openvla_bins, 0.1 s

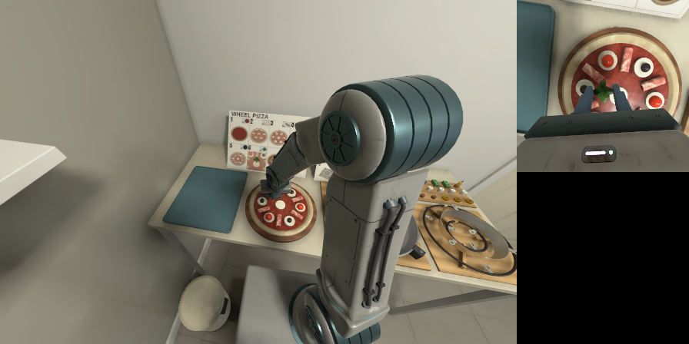R 61 95 730, -2 42 91, 100 -5 5, 36. Base. Head 8 46. Camera 674, 0 -69 -72

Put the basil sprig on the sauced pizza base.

136 135 131 128 138 139 74 128 128 128 128 128
